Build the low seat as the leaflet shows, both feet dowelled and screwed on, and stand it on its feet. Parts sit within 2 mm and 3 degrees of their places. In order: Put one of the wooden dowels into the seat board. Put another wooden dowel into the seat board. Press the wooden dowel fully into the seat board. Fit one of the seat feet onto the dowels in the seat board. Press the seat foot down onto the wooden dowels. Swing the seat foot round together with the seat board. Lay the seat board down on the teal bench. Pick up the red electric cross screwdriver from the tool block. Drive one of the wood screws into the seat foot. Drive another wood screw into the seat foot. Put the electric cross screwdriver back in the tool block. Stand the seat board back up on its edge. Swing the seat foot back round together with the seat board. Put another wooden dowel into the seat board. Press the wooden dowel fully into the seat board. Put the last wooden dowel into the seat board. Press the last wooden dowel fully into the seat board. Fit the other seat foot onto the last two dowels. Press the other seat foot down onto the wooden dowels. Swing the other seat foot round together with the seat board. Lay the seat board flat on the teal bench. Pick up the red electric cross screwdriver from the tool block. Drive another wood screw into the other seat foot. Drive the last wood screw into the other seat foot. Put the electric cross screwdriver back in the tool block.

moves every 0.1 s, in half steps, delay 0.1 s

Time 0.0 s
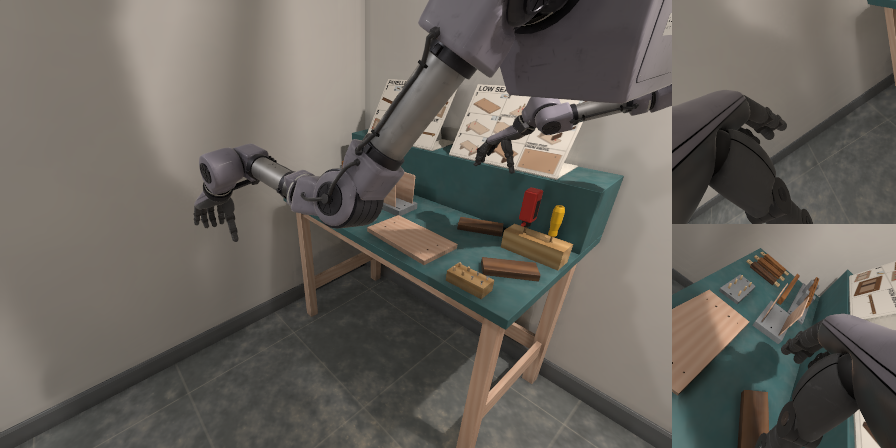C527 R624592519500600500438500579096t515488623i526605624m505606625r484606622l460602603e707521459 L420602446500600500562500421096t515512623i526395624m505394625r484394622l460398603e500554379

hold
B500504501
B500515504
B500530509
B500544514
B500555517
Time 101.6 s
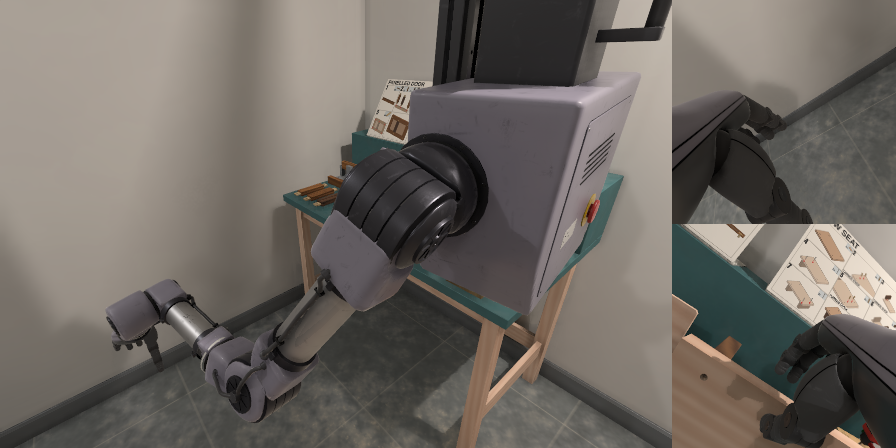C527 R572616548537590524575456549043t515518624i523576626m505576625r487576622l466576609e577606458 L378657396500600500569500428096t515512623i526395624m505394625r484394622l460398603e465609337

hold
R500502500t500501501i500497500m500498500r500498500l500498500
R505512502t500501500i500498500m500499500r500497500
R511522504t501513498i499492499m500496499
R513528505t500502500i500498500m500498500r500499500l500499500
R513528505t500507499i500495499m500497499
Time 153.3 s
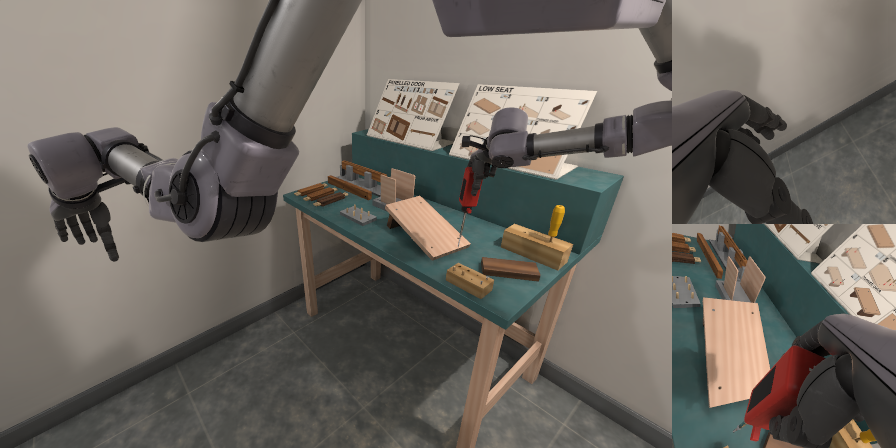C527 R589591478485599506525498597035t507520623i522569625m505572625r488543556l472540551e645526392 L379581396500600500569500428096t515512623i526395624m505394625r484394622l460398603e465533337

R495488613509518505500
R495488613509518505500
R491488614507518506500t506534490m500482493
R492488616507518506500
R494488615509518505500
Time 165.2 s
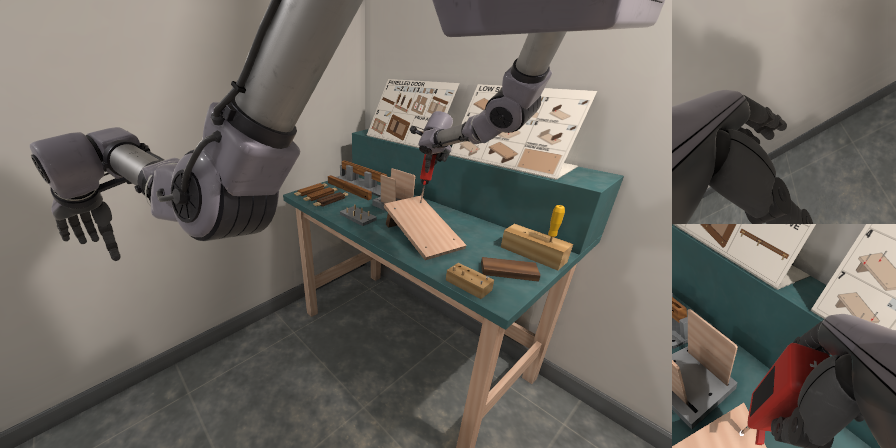C527 R580603559482596521559494581035t505520623i522568625m505572625r488543556l472540551e597534453 L379581397500600500569500428096t515512623i526395624m505394625r484394622l460398603e465533337

hold
R502532486
R502526490498504501500
R501520493
R502514495499502498500
R501508497
R500504500500502500500
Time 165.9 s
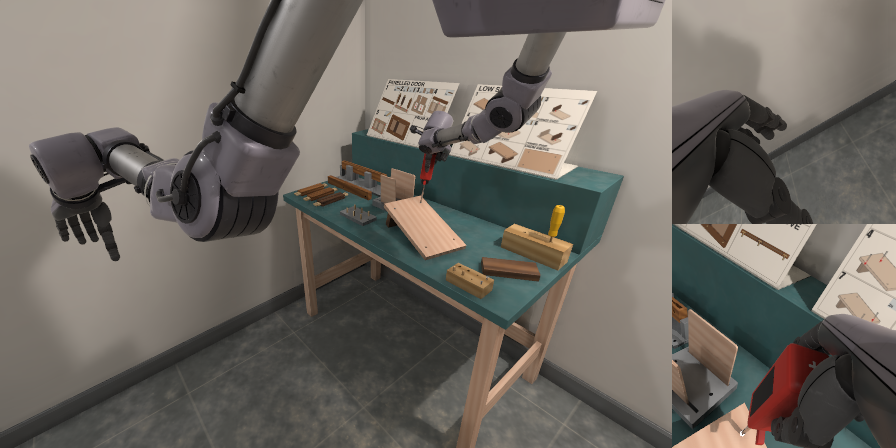C527 R580603559481596521558494581035t505520623i522568625m505572625r488543556l472540551e597534454 L379581396500600500569500428096t515512623i526395624m505394625r484394622l460398603e465533337

R501504502
R502504499
hold
Rt508535489i499484495m500483494
hold
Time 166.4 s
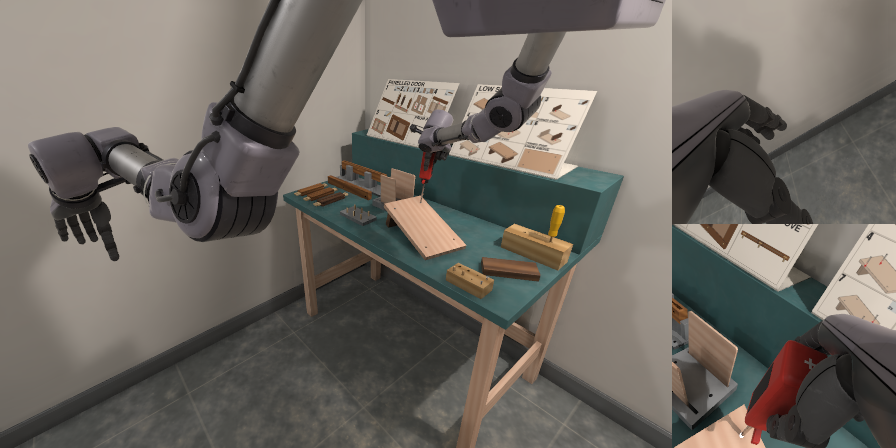C527 R580602560481596521558494581036t509520624i522569625m505572625r488543556l472540551e597533454 L379580396500600500569500428096t515512623i526395624m505394625r484394622l460398603e465533337

hold
Rt505535489
hold
Rt504535489
hold
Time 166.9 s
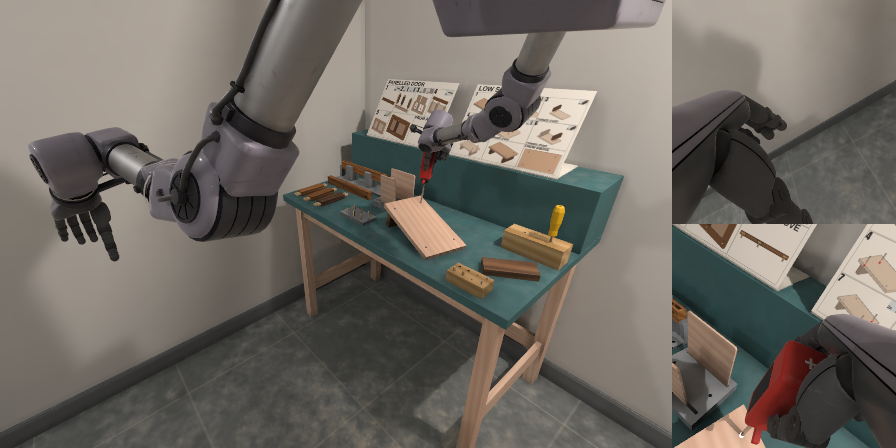C527 R580602560482596521559494581036t509520623i522569625m505572625r488543556l472540551e597533454 L379581396500600500569500428096t515512623i526395624m505394625r484394622l460398603e465533337

hold
hold
hold
hold
hold
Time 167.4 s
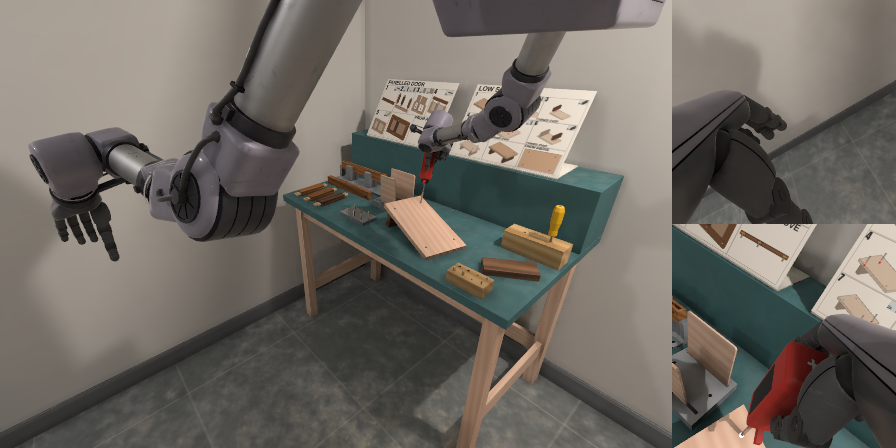C527 R580602560482596521559494581035t506521623i522569625m505573625r488543556l472540551e597533454 L379581396500600500569500428096t515512623i526395624m505394625r484394622l460398603e465533337

hold
hold
hold
hold
Rt506534490
